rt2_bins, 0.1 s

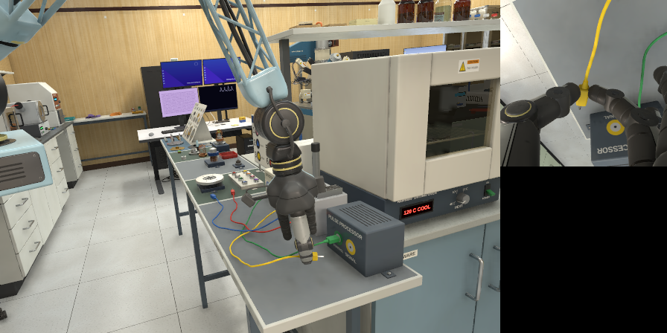R 560 -390 941, 10 -10 -99, 64 76 -1, 8, tips 0 -16 175, 30 94 176, 0 15 177, -30 97 176. Camera 100 -828 1308, 59 76 -27, 78 -62 -8

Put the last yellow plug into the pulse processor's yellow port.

0 136 129 128 128 128 142 255 128 128 128 128 128 128 128 128 128 128 128 128
